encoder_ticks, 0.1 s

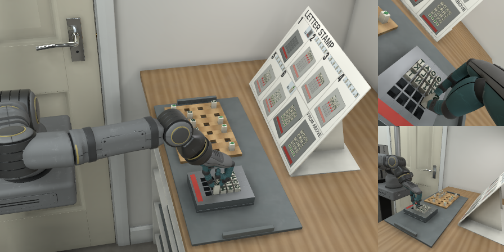R joints 92 71 91 103 100 -51 -164, 502 -214 69, 0 0 -100, 100 -3 0, 2, tips 13 28 104, 13 49 105, 5 37 53. Torso joints 534. Base. Camera 232 -1017 913, 19 76 -63, 98 -22 3
3095,2855,3087,3214,3183,1464,176,2,13,28,104,13,49,105,5,37,53,534,0,0,2048

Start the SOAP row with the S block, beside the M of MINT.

3095,2859,3077,3221,3173,1473,184,0,14,39,101,15,39,102,5,37,54,534,0,0,2048
